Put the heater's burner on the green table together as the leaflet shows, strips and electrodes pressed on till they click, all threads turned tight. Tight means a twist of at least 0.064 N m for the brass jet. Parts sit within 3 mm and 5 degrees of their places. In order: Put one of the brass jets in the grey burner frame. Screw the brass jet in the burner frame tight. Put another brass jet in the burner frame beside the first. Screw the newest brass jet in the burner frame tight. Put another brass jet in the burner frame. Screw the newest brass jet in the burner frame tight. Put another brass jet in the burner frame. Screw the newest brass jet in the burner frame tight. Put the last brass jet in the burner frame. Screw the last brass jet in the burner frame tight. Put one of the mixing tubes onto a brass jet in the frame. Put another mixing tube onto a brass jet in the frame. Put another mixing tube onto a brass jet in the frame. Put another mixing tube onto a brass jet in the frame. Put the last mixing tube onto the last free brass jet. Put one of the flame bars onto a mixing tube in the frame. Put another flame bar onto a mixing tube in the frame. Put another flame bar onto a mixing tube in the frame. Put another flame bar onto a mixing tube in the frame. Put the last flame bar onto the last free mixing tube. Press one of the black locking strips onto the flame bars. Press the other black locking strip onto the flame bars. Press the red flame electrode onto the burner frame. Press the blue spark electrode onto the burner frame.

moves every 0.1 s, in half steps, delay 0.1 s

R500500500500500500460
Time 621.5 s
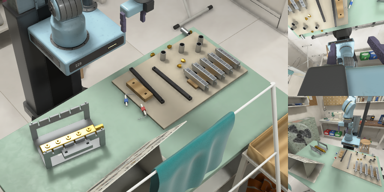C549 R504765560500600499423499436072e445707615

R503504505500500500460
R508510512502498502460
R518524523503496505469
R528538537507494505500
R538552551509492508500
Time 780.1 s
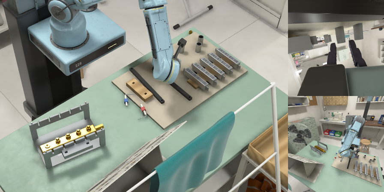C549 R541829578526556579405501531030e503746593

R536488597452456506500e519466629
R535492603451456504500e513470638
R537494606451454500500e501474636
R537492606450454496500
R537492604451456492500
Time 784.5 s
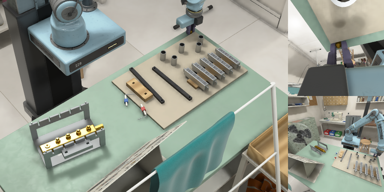C549 R562842634500600500418500443013e503737653

Re500492465
hold
hold
hold
R500488500
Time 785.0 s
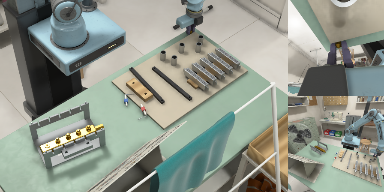C549 R562842635500600500418500443013e503735647

R498474500
R491454492500496500500
R481446479500492500500
R458458448500484500500
R434474424500476500500
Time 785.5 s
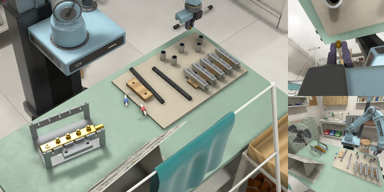C549 R558832631500600500421500439013e498730645

R423484414500474500500
R423484414500474500500
R424484412498472502500
R424484412498472502500
R424486412500472500500
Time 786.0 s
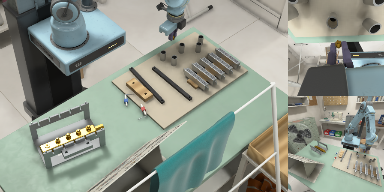C549 R537827608500600500439500421013e485720631

R424486412500472500500
R422484412500472500500
R421484414500472500500
R424484412500472502500
R426484412500472502500
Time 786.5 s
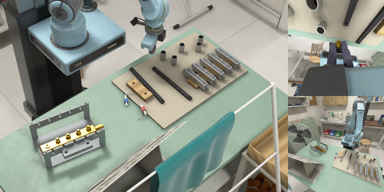C549 R516823584501600500462500408013e471714618

R425486414500474500500
R424484412498472500500
R424484412498472500500
R424484412500472500500
R424486410500472500500e479502468
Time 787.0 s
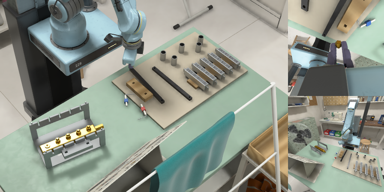C549 R495819561500600500487500401013e461711608

R424486412500472500500
R424484412500472500500
R423484414500472500500
R425486414498472502500
R426486412498472502500
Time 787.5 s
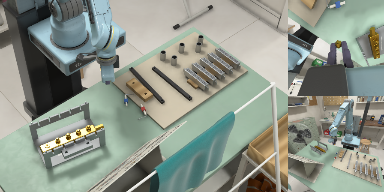C549 R473814537500600500514500401013e454713598

R424484410500472500500
R426484412500472500500
R425486414500472500500
R424486412500472500500
R422486412500472500500
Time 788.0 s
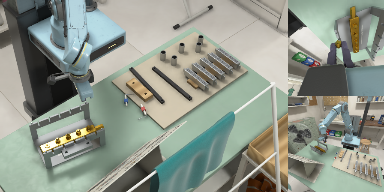C549 R452810513500600500539501408013e447718584

R422486412498472500500
R424494412498472500500e468542436
R427510415500474500500e469550432
R436540424500476500500e467556432
R444568438500480500500e469560434
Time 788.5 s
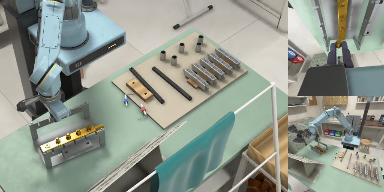C549 R431810489499600500561501421013e437728567

R464582459500488500500e478552448
R483580479498494500500e490540464
R497560495
R500536500
R500516500
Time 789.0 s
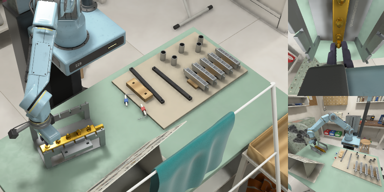C549 R424828482500600500568500427013e432741554

hold
hold
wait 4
R502504500
R502510500
R502512500
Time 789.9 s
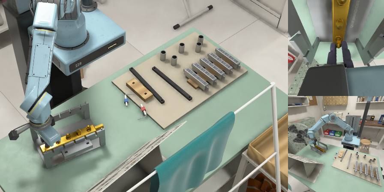C549 R424830482500600500568500426013e432742554

R500510500
R500510500
R500510500
hold
hold
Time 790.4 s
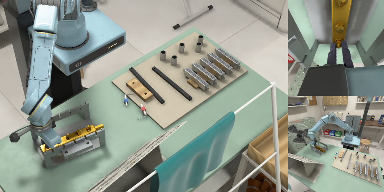C549 R425833482500600500568500426013e432743553

hold
R502502500500516500500
R502500502500538500500
R504500503500566500500
R503500505500592500500
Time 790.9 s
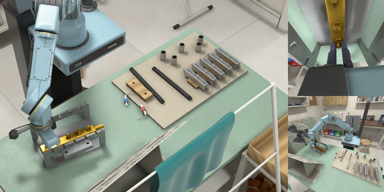C549 R425833482500600500551500414012e433743553

R504500503500606500500
R504500503502612502500
R504502503502614502500e551512498
R504502501500614500500
R504502501500612500500
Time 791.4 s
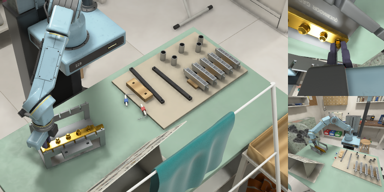C549 R426833483500600500453500412012e444744553

R504502499502614500500
R502502498502614500500e548526492
R503502496502614500500
R501502496502612500500
R501502496502614500500
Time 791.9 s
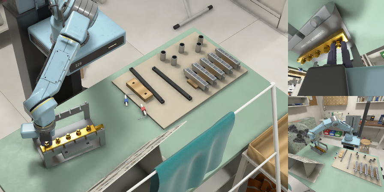C549 R428833481500600499400500499012e456750551

R499502496502614500500
R497502495502614500500e538540490
R496502497502614500500
R494500497502612500500
R494500497500612500500e526544488
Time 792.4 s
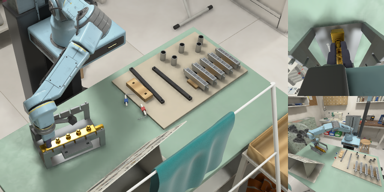C549 R427833480500600500453500588012e466759549

R494500499500614500500
R494500499500614500500
R494500501500612500500e522548490
R494500501500612500500
R493500503500614500500
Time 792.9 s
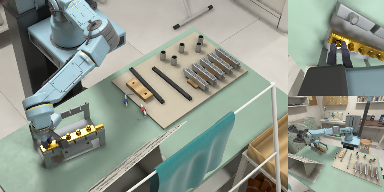C549 R426833479500600500555500583012e472771546

R493500503500612500500
R495500505500612500500e515548492
R495500505500614500500
R497500506500612500500
R497500506500608502500e509550493
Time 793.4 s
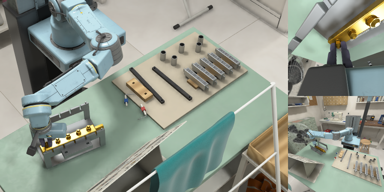C549 R425833481500600500600500491012e476783544

R499500506500604502500
R499500504498578502500
R500500502500552500510
R498500500500524500508
R500500500
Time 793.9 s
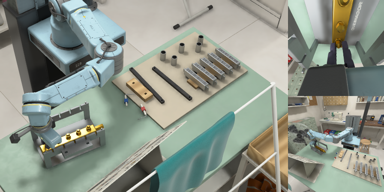C549 R425833482500600500568500427020e478793543

hold
R500502500500498500500
R497502504500484500500
R497502506500462500500
R496500501500430500500e501474506
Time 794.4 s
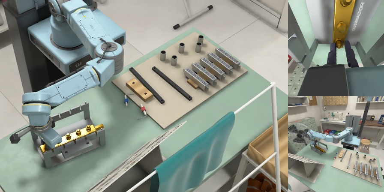C549 R424833482500600500574500433020e478793543

R495500495500404500500
R495500491500392500500
R500498490500388500500
R502498490500386500500e483456503
R504500490500386500500e483460503
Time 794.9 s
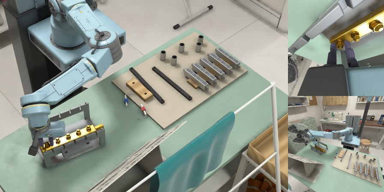C549 R424833481500600500598500521020e476782544

R505500493500386500500e483458505
R507498493500384500500
R509498495500386500500
R509500497500386500500
R508500499500386500500
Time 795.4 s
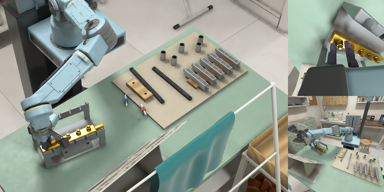C549 R425833479500600500526500597020e471770546

R510500500500384500500e480464509
R510498504500384500500
R509500506500384502500
R507500507500384500500
R507500509500386500500
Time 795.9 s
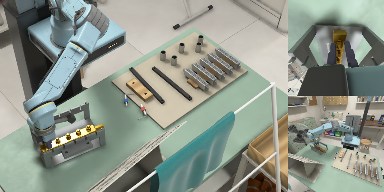C549 R428833479500600500425500566020e464758549

R505500509500388500500e472468511
R502498511500384500500e470470511
R498500510500386500500e466470510
R496498510500386500500
R497500508500386500500
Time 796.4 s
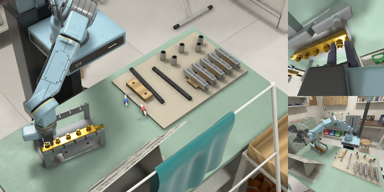C549 R428833482500600500407500464020e455749551

R495500507500386500500
R491500507498386500500
R491500505498386500500e459484505
R489500502500386500500e461490504
R492500501500394500500
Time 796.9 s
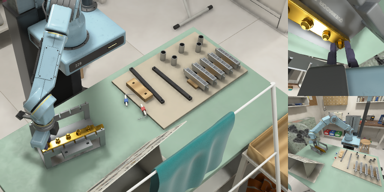C549 R426833484500600500489500401020e443743553

R492498499500420500500
R496500497500450500500
R501502496500476500500
R501500494500494500480
hold
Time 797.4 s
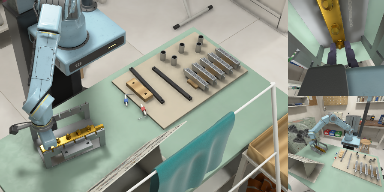C549 R425833483499600500542500409020e435742553

hold
hold
hold
hold
hold
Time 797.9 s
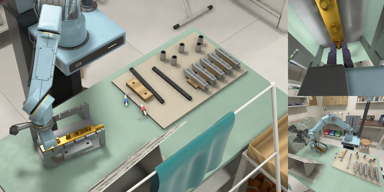C549 R425833482499600500542500409013e436743553

hold
R502500500500516498500
R502500500500538498500
R504500501500568500500
R504500501500594500500
R506500499500606500500e545510497
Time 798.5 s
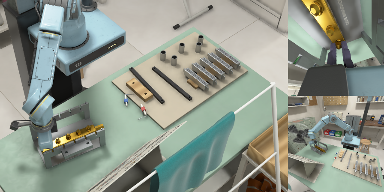C549 R426833483500600500513500401013e438743553

R504502499502612502500
R505500497502614502500
R503500496500612500500
R501500494500614500500
R501500494502614500500e546528492
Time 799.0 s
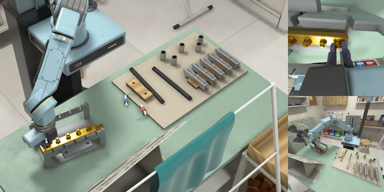C549 R427833482500600500421500439013e450747552

R499500494502614500500
R497500495500612502500
R497500495500614502500
R495500495502614500500e536540490
R494500497502614500500
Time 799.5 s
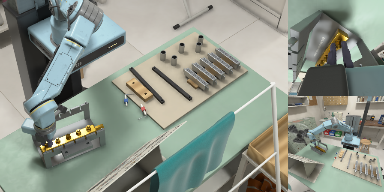C549 R428833480500600499409500541013e460754550

R492500499500614500500
R492500499500612500500
R492500501502612500500
R491500503502612500500e528546491
R493500503500614500500
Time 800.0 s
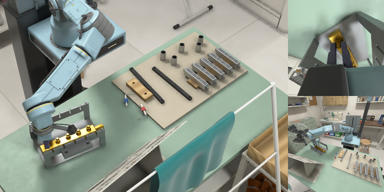C549 R426833479500600500493500600012e468764547

R493500503500612500500
R493500505500614500500
R495500505500612500500e519548493
R495500505500614500500
R497500506500614500500
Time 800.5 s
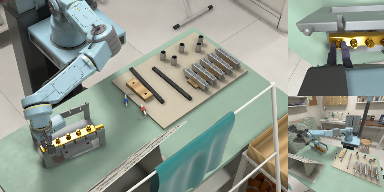C549 R425833480500600500585500553012e475777545

R497500506500612500500
R499500506500612500500e513554494
R501500506500614500500
R501500504500610502500
R501500504500602502500
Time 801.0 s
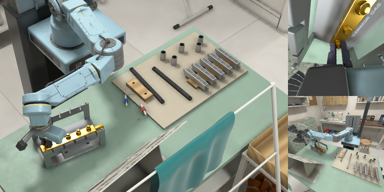C549 R425833482501600500587499450012e478790544

R502500502500578500500
R502500502500550500510e499528496
R500500502500524500508
R498500500500508500500
hold
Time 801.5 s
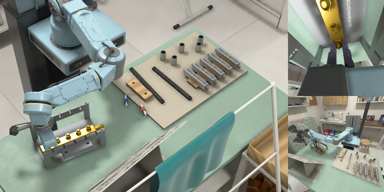C549 R426833482500600499541499409019e479799543

R500500500500496500500
R497500504500482500500
R495500505500464500500
R494498501500434500500
R494498497500406500500
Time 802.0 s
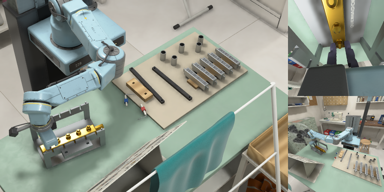C549 R425833483500600500553499415020e479797543

R493500493500394500500
R495500491500388500500e488456502
R498498489500386500500
R502500490500386500500
R502500490500388500500
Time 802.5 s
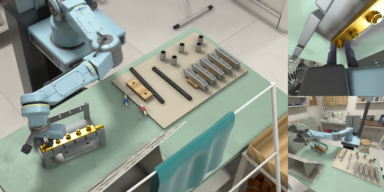C549 R424833481500600500600500498020e476784544

R504500490500388500500e483460505
R505498493500388500500
R509500495500388500500
R509498495500388500500
R509500497500388500500e480460509
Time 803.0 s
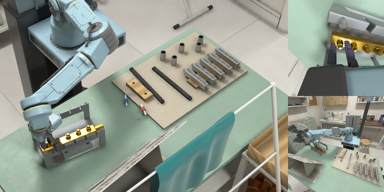C549 R425833479500600500549500587020e471771546

R510500500500386500500e480462509
R510500502500388500500e478462509
R508498503500388500500e476462510
R507500505500388500500e476462512
R507500507500388500500e474464512
